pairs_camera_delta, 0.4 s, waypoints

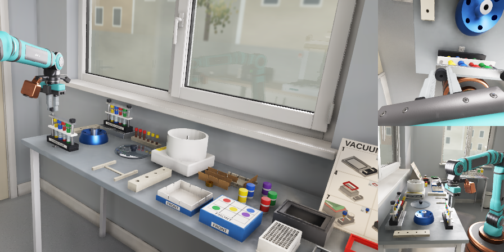R -653 -85 1471, -10 96 26, 95 17 -27, 25. Camera 533, 10 -96 -26

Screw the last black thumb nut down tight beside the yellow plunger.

position x=+0 y=+7 z=+2 grip=-24
